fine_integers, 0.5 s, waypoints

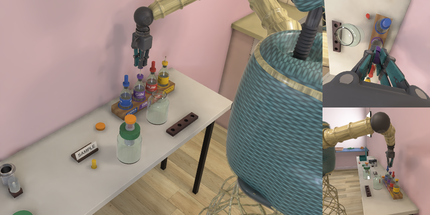R 730 -217 260, 0 1 -100, 98 -21 0, 13. Base. Camera -39 1032 1197, 35 -69 -63, -85 -51 8
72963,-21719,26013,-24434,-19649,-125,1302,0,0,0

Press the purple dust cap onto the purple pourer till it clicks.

73486,-22577,25353,-24476,-19690,-90,7,14,1,4
